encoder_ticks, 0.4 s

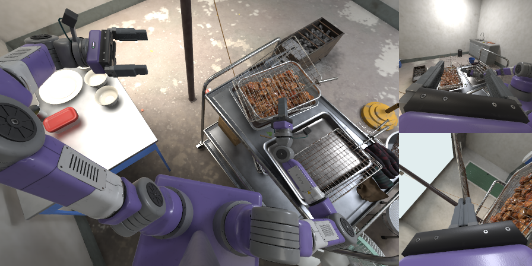R joints 88 104 66 115 101 33 -4, 539 -251 223, 95 15 29, 32 -60 -73, 4. L joints 39 3 7 105 63 96 54, 384 223 554, 27 -96 -7, -96 -26 -12, 94. Torso joints 380. Camera 28 10 927, 39 7 -92, 18 -98 0
3052,3226,2800,3356,3199,2427,1998,4,2493,2088,2127,3242,2760,3139,2665,94,380

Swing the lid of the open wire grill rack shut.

3043,3221,2788,3284,3300,2403,2197,6,2493,2088,2127,3242,2760,3140,2665,94,380
